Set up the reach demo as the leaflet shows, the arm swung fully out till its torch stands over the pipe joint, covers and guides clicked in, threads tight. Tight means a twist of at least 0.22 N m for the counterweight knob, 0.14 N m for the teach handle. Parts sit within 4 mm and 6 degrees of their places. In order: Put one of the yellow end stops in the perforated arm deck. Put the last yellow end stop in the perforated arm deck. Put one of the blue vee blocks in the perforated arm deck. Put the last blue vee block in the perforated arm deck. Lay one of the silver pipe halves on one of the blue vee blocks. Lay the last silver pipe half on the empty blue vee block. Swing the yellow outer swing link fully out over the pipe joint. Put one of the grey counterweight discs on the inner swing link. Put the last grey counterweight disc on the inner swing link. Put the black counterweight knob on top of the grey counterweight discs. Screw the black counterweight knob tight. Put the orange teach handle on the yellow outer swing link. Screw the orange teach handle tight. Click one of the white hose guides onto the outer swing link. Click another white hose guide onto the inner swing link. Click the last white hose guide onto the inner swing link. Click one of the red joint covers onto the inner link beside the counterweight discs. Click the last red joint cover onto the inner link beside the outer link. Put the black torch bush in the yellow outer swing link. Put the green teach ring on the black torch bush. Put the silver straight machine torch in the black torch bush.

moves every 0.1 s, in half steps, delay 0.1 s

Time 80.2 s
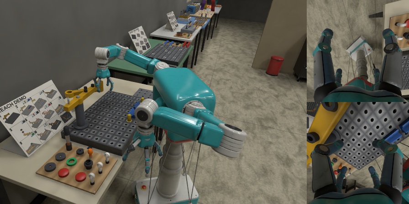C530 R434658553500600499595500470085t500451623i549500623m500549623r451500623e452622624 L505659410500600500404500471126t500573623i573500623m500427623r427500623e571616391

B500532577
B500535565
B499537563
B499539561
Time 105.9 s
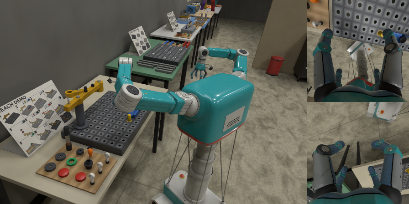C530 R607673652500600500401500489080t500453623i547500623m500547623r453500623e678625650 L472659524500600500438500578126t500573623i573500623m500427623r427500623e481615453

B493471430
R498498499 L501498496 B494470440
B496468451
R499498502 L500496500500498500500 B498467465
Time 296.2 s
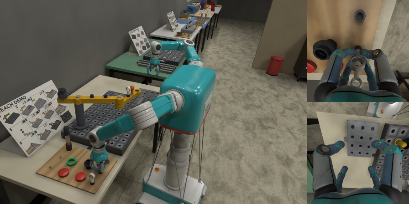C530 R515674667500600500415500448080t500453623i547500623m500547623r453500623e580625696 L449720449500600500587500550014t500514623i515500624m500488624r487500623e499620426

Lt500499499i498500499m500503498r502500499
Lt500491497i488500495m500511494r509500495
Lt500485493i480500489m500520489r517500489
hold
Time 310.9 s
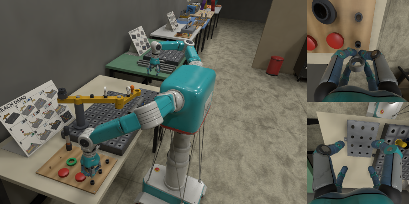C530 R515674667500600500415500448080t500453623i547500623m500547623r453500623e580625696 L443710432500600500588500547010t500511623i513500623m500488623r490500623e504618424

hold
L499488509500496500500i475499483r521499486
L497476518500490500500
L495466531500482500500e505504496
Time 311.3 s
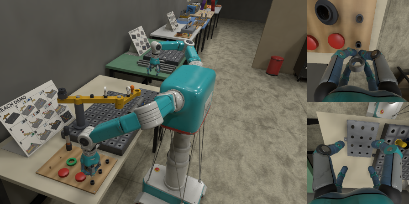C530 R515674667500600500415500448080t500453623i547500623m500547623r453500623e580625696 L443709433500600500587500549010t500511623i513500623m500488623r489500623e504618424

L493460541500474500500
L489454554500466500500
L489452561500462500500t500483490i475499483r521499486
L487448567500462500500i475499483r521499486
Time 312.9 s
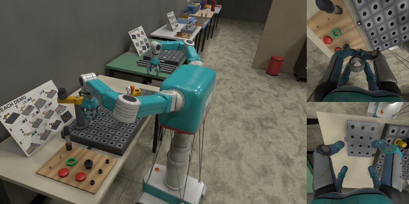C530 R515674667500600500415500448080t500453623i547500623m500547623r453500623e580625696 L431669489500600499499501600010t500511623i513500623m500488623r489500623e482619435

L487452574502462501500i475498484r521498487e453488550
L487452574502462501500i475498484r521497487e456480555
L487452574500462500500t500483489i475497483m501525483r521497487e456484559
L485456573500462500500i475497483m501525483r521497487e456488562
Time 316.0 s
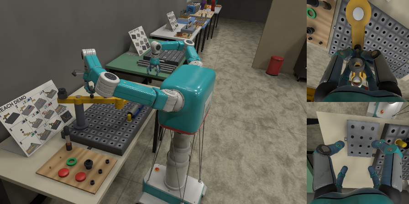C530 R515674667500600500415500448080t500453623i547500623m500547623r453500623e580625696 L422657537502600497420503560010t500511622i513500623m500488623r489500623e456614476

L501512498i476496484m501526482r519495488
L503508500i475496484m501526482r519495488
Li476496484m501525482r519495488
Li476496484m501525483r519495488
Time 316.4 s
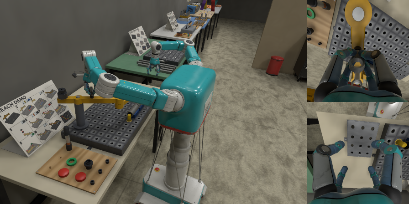C530 R515674667500600500415500448080t500453623i547500623m500547623r453500623e580625696 L422659537501600497420503560010t500511622i513500623m500488623r490500623e456615476

Li476496484m501525483r519495488
Li476496484m501525483r519495488
L503502500i476495485m501525483r519495489
L503496500i476495484m501525483r518495489
L503494500i476495484m501525483r518495489
Li476495484m501525483r519495488
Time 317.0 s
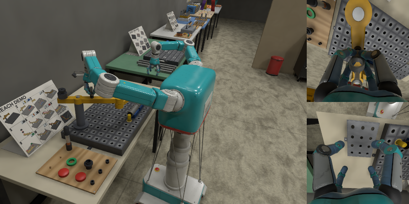C530 R515674667500600500415500448080t500453623i547500623m500547623r453500623e580625696 L421659537502600497420503560010t500511622i513500623m500488623r489500623e456615476

Li476495484m501525483r519495488
L503494500i476495484m501525483r519495488
Li476495484m501525483r519495489
Lt500491495i487497493m501514493r510497495
L503496500t500501500i499500500m500501500r501500500
Lt500501500i501500500m500499500r499500500
Lt500502500i502500500m500498500r497500500
Lt500503499i503500499m500497499r496500499
Lt500508499i507500499m500492499r491500499
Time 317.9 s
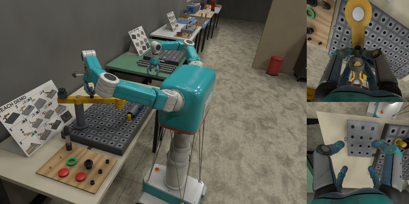C530 R515674667500600500415500448080t500453623i547500623m500547623r453500623e580625696 L422659537502600497420503560015t500514623i516500624m500486624r487500623e456615476

Lt500507500r492500500
Li504500500m500494500
hold
L501486498t500509500i508500500m500491500r491500500
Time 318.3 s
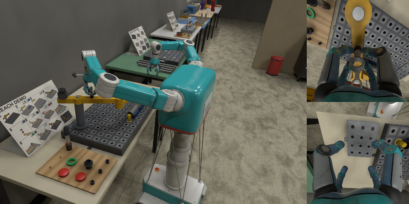C530 R515674667500600500415500448080t500453623i547500623m500547623r453500623e580625696 L422659537502600497420503560029t500521623i521500623m500479623r479500623e456615476

L501468498t500517500i517500500m500483500r483500500
L503444500t500516500i516500500m500484500r483500500
L503426500
L506418492
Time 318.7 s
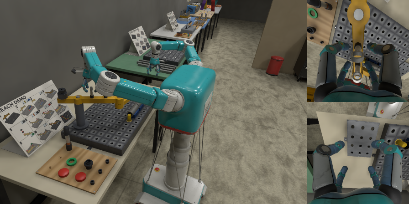C530 R515674667500600500415500448080t500453623i547500623m500547623r453500623e580625696 L422651537502600497420503560059t500537623i536500623m500464623r464500623e457613477

L513424478500502500500
L520444458502504501500i501500500m500499500e520476468
L523470436502506501500
L524498417500508500500
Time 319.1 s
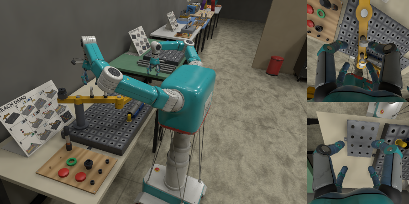C530 R515674667500600500415500448080t500453623i547500623m500547623r453500623e580625696 L424638531501600498421502561064t500539623i539500623m500461623r461500623e460607475

L521522407500508500500
L515540406500508500500
L509550408500508500500
L502558411500508500500
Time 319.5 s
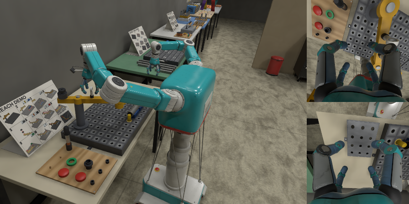C530 R515674667500600500415500448080t500453623i547500623m500547623r453500623e580625696 L428644511501600498425502566065t500539623i539500623m500461623r461500623e466610458

L498562413502508501500
L494564415502508501500
L492566418500508500500
L487568422500508500500
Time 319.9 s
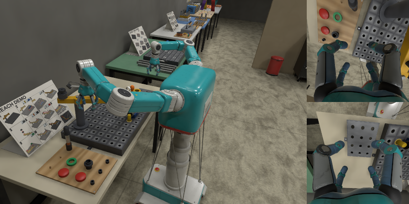C530 R515674667500600500415500448080t500453623i547500623m500547623r453500623e580625696 L427658493500600499429501570065t500539623i539500623m500461623r461500623e475616443

L484570422500508500500
L481570423502508501500
L477570425502506501500
L473570427500506500500
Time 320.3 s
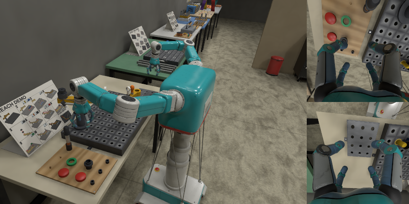C530 R515674667500600500415500448080t500453623i547500623m500547623r453500623e580625696 L423674476500600500433501574065t500539623i539500623m500461623r461500623e482619436

L472572429499508502500
L469572429500508503500
L465570431
L462568436500502500500
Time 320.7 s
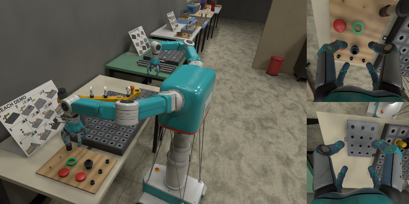C530 R515674667500600500415500448080t500453623i547500623m500547623r453500623e580625696 L417690461500600500437500578065t500539623i539500623m500461623r461500623e483623434

L459566440500502500500e470520518
L459558447
L464546457
L471540468
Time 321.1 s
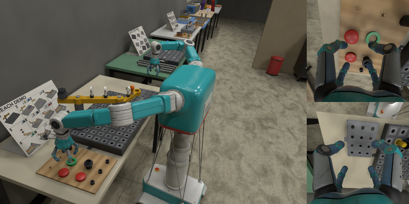C530 R515674667500600500415500448080t500453623i547500623m500547623r453500623e580625696 L408704449500600501438500578065t500539623i539500623m500461623r461500623e477627437

L477530477499500502500
L485518487
hold
hold
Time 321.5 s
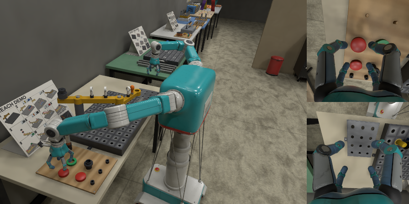C530 R515674667500600500415500448080t500453623i547500623m500547623r453500623e580625696 L403711445500600500438500578065t500539623i539500623m500461623r461500623e472632441

hold
L504516501
L506536502
L506550502
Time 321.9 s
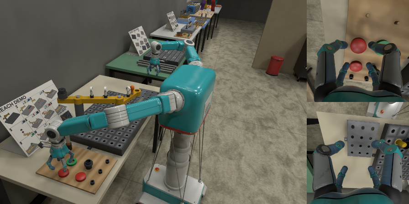C530 R515674667500600500415500448080t500453623i547500623m500547623r453500623e580625696 L404714445500600500438500578065t500539623i539500623m500461623r461500623e472633441

L503552500
L503544500
L503530500
L501514498
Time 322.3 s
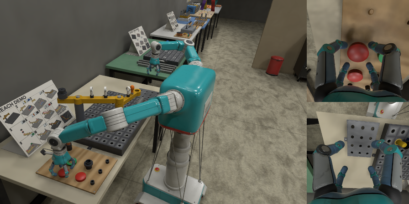C530 R515674667500600500415500448080t500453623i547500623m500547623r453500623e580625696 L404724445500600500438500578065t500539623i539500623m500461623r461500623e470638442

hold
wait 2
L500496500t500496500i495500500m500505500r505500500
L499496502
Lt500496500i495500500r505500500
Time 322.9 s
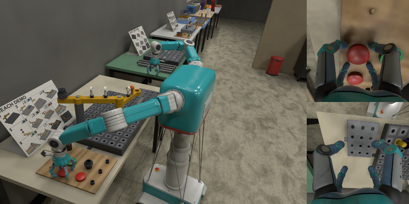C530 R515674667500600500415500448080t500453623i547500623m500547623r453500623e580625696 L404726445500600500438500578063t500538623i538500623m500462623r461500623e469639442

Lt500496500i495500500m500505500r505500500
Lt500496500i495500500m500505500r505500500
Lt500496500i495500500m500505500r505500500
Lt500496500i495500500m500505500r505500500
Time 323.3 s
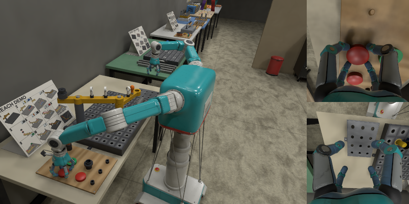C530 R515674667500600500415500448080t500453623i547500623m500547623r453500623e580625696 L404726446500600500438500578052t500533623i532500623m500468623r468500623e469639443

Lt500501500i499500500m500501500r501500500
Lt500495499i492500498m500508498r508500498
Lt500490496i484500494m500515494r516500494
Lt500486495i479500492m500520492r521500492
hold
L503492500
L503480500
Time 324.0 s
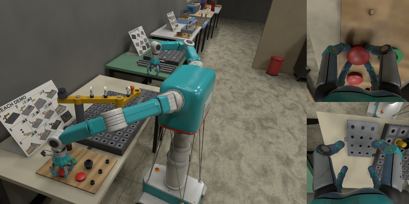C530 R515674667500600500415500448080t500453623i547500623m500547623r453500623e580625696 L404726446500600500438500578046t500530622i529500623m500471622r470500623e469639443

L501468498
L500458500
L500454500
L501468498
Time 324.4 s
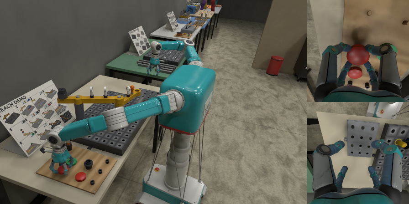C530 R515674667500600500415500448080t500453623i547500623m500547623r453500623e580625696 L404719446500600500438500578046t500530622i529500623m500471622r470500623e470636442

hold
hold
hold
L502476504
L503454507500498500500
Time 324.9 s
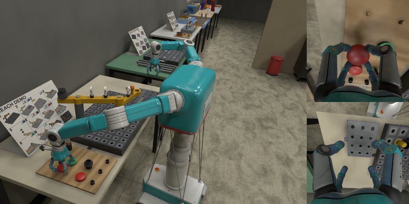C530 R515674667500600500415500448080t500453623i547500623m500547623r453500623e580625696 L404717445500600500438500578046t500530622i529500623m500471622r470500623e471635441

L501434513500496500500
L500422524500494500500
L501410540499492502500
L501406554500494500500
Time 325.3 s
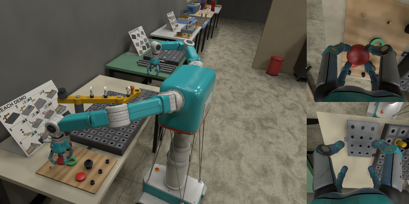C530 R515674667500600500415500448080t500453623i547500623m500547623r453500623e580625696 L404705448500600500436500577046t500530622i529500623m500471622r470500623e473630440

L500410566500494500500e496470512
L498416572502494501500
L498422579502492501500
L498426582500492500500
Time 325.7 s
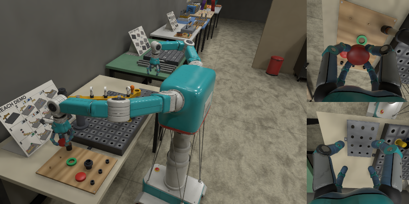C530 R515674667500600500415500448080t500453623i547500623m500547623r453500623e580625696 L403686462499600500432499574046t500530622i529500623m500471622r470500623e474624441

L499430588500494500500
L500434590500494500500
L499438592500494500500
L498442594502494501500
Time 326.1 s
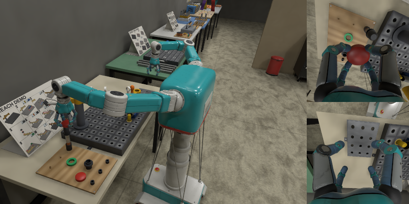C530 R515674667500600500415500448080t500453623i547500623m500547623r453500623e580625696 L403671481498600500429499570046t500530622i529500623m500471622r470500623e469620448

L498448596502494501500e471478555
L498450599499492502500
L499454602499492502500
L499458602502494501500
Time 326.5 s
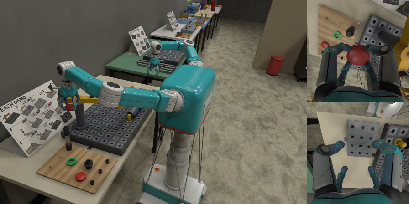C530 R515674667500600500415500448080t500453623i547500623m500547623r453500623e580625696 L402660501498600499425499566046t500530622i529500623m500471622r470500623e462616460

L498466599502494501500
L498472596500494500500
L499486585500494500500
L499498570500494503500
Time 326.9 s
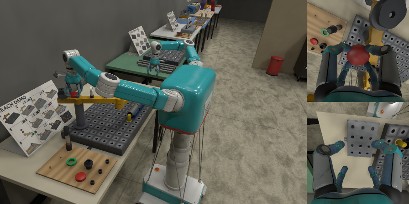C530 R515674667500600500415500448080t500453623i547500623m500547623r453500623e580625696 L402654523497600499422498562046t500530622i529500623m500471622r470500623e457613476

L499512543
L501518523502498501500
L501514508
hold
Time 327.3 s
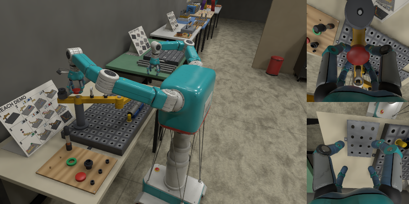C530 R515674667500600500415500448080t500453623i547500623m500547623r453500623e580625696 L401656534496600499420498560046t500530622i529500623m500471622r470500623e455614484

hold
hold
hold
hold
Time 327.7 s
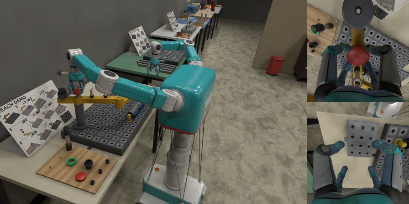C530 R515674667500600500415500448080t500453623i547500623m500547623r453500623e580625696 L401657534496600500420497560046t500530622i529500623m500471622r470500623e454615484

L504510498500500497500
L505526496496500495500
L504528498
L503522500
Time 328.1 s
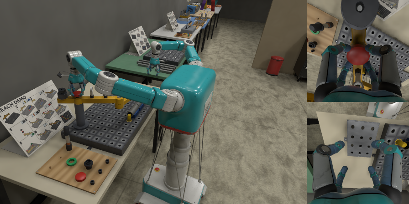C530 R515674667500600500415500448080t500453623i547500623m500547623r453500623e580625696 L402661534499600498420500560046t500530622i529500623m500471622r470500623e454616484

L503510500
hold
hold
L501502498
L501506498
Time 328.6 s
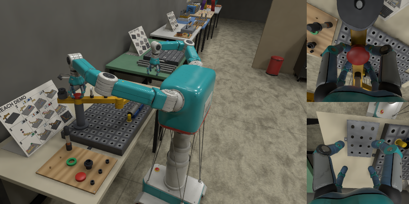C530 R515674667500600500415500448080t500453623i547500623m500547623r453500623e580625696 L402664534499600498420500560046t500530622i529500623m500471622r470500623e454617484

L501504498
hold
hold
L501496498
L501492498
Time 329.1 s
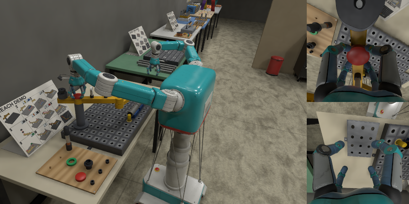C530 R515674667500600500415500448080t500453623i547500623m500547623r453500623e580625696 L402664534499600498420500560046t500530622i529500623m500471622r470500623e453618484

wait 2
Lt500494498i490500497m500509497r510500497
L501496498t500499500i499500500m500501500r501500500
Lt500502500i501500500m500499500r499500500
Lt500503500i503500500m500498500r498500500
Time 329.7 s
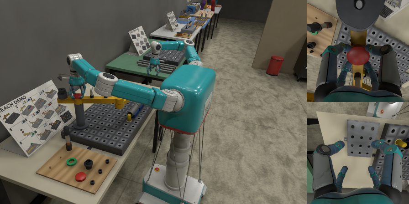C530 R515674667500600500415500448080t500453623i547500623m500547623r453500623e580625696 L402664534499600498420500560048t500531623i530500623m500470623r469500623e453618484

Lt500504500i504500500m500497500r497500500
Lt500505500i506500500m500494500r495500500
Lt500503500r495500500
Lt500502500m500496500
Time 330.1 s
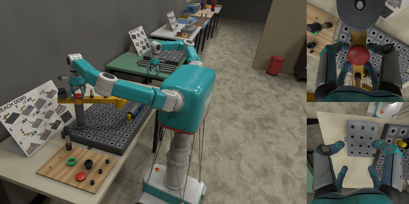C530 R515674667500600500415500448080t500453623i547500623m500547623r453500623e580625696 L402664534499600498420500560057t500536623i535500623m500466623r465500623e453618484

L502492501i502500500
L503476500
L504456498m500499500
L505438489500502500500
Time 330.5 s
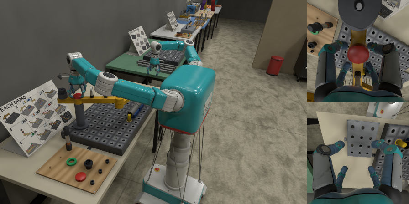C530 R515674667500600500415500448080t500453623i547500623m500547623r453500623e580625696 L402661534499600498420500560061t500537623i537500623m500463623r463500623e454617484

L508432479500504500500
L513444453500508500500t500501501
L521468432501510498500e520482441
L525496412501512498500
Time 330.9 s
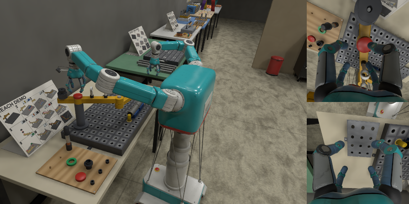C530 R515674667500600500415500448080t500453623i547500623m500547623r453500623e580625696 L403650527499600498423500563062t500538623i537500623m500463623r462500623e456612482

L528520402500514500500
L529538400498514499500
L526548404498512499500
L526554408501512498500
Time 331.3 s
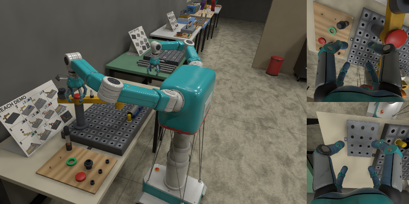C530 R515674667500600500415500448080t500453623i547500623m500547623r453500623e580625696 L409656507499600498429501571062t500538624i537500623m500463623r462500623e462613462

L526558408501514498500
L526560411500514500500
L525562412500512500500
L524564414500512500500
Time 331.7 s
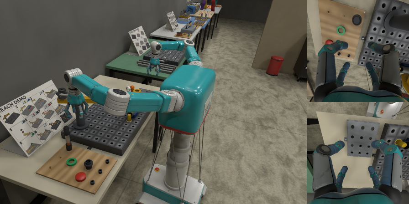C530 R515674667500600500415500448080t500453623i547500623m500547623r453500623e580625696 L414669487499600499437501577062t500538624i537500623m500463623r462500623e471618446

L524564414500514500500
L524564414500514500500
L524566417501512498500
L523568418501512498500
